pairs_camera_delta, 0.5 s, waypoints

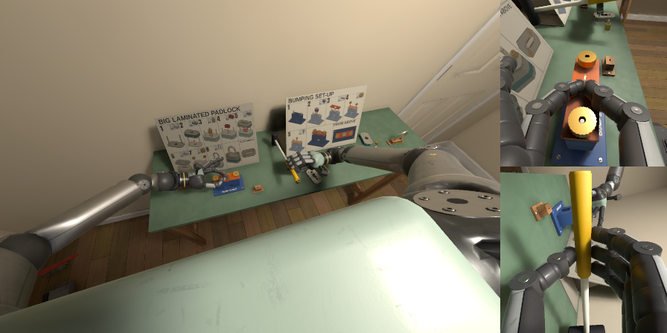R 187 -2 756, -97 22 -9, -8 -63 -77, 12, tips 0 -16 145, 23 15 146, 0 14 147, -23 13 146. L -119 43 731, 90 -6 44, 28 84 -47, 0, tips 0 8 144, 23 -78 145, 0 -5 146, -23 -87 141. Base. Head -16 58. Camera 1600, 0 -52 -85

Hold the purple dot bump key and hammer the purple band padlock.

R: position x=+6 y=+49 z=-80 rotation rx=+5.5 ry=-4.6 rz=-0.9 grip=-12 thumb thumb_x=+0 thumb_y=+22 thumb_z=-10 index index_x=+0 index_y=-12 index_z=-5 middle middle_x=+0 middle_y=-14 middle_z=-6 ring ring_x=+0 ring_y=-12 ring_z=-5 | L: position x=+0 y=+0 z=-1 rotation rx=+0.1 ry=+0.0 rz=+0.0 thumb thumb_x=+0 thumb_y=-21 thumb_z=-12 index index_x=+0 index_y=+0 index_z=+0 middle middle_x=+0 middle_y=+32 middle_z=-22 ring ring_x=+0 ring_y=-2 ring_z=-2 | base forward=+0 left=+0 turn_left=+0.0 | head pan=+0.1 tilt=-0.1
